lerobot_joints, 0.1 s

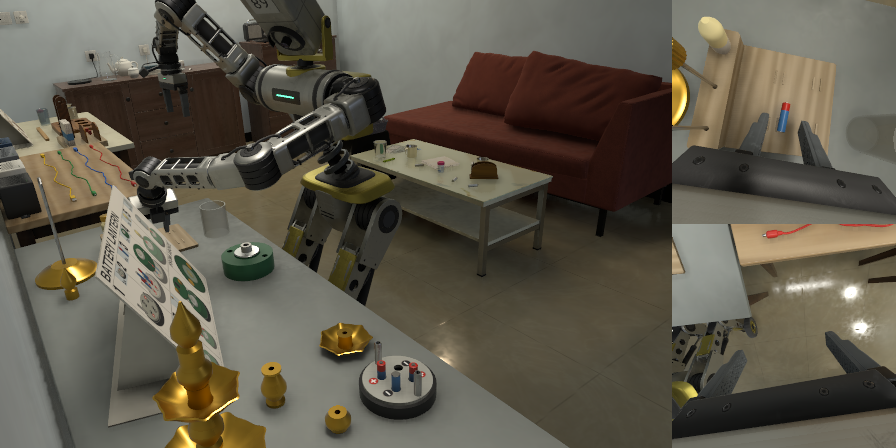R joints 142 11 93 110 42 64 72, 160 -554 275, 0 0 -100, 0 -100 0, 110. L joints 71 -4 -86 61 -89 63 -43, 450 -165 62, -10 -47 -88, -98 20 0, 42. Torso joints 357. Base. Camera 904 1127 614, -58 -70 -41, -75 66 -6
{"right_j1.pos": 142.4, "right_j2.pos": 10.7, "right_j3.pos": 93.4, "right_j4.pos": 110.5, "right_j5.pos": 42.1, "right_j6.pos": 63.6, "right_j7.pos": 72.4, "right_grip.pos": 100, "left_j1.pos": 71.3, "left_j2.pos": -3.6, "left_j3.pos": -86.4, "left_j4.pos": 60.7, "left_j5.pos": -89.3, "left_j6.pos": 62.6, "left_j7.pos": -42.6, "left_grip.pos": 38, "t1.pos": 356.7, "forward.pos": 0.0, "left.pos": 0.0, "turn_left.pos": 0.0}

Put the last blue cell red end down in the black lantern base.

{"right_j1.pos": 142.4, "right_j2.pos": 10.7, "right_j3.pos": 93.5, "right_j4.pos": 110.5, "right_j5.pos": 42.1, "right_j6.pos": 63.6, "right_j7.pos": 72.4, "right_grip.pos": 100, "left_j1.pos": 69.6, "left_j2.pos": -3.6, "left_j3.pos": -87.1, "left_j4.pos": 60.0, "left_j5.pos": -90.1, "left_j6.pos": 60.7, "left_j7.pos": -43.1, "left_grip.pos": 33, "t1.pos": 356.7, "forward.pos": 0.0, "left.pos": 0.0, "turn_left.pos": 0.0}
